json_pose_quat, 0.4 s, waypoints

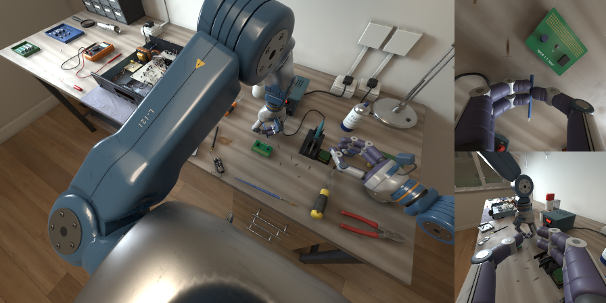R 517 -83 180, 41 89 -17, 91 -42 0, 21, tips 0 -20 145, 12 18 147, -12 18 147. L 589 135 12, 0 0 -100, -63 77 0, 0, tips 0 10 129, 12 -7 130, -12 -7 130. Camera 135 35 607, 44 27 -86, 51 -86 -1
{"right": {"position": [0.517, -0.083, 0.180], "rotation": [0.348, -0.646, -0.410, -0.542], "gripper": 0.021, "thumb": [0.000, -0.020, 0.145], "index": [0.012, 0.018, 0.147], "middle": [-0.012, 0.018, 0.147]}, "left": {"position": [0.589, 0.135, 0.012], "rotation": [0.001, 0.336, -0.942, -0.001], "gripper": 0.000, "thumb": [0.000, 0.010, 0.129], "index": [0.012, -0.007, 0.130], "middle": [-0.012, -0.007, 0.130]}}

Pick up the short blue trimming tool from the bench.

{"right": {"thumb": [0.000, -0.020, 0.146]}, "left": {"position": [0.590, 0.135, 0.028], "rotation": [0.003, 0.336, -0.942, -0.001], "thumb": [0.000, 0.005, 0.126], "index": [0.012, -0.003, 0.129], "middle": [-0.012, -0.003, 0.129]}}
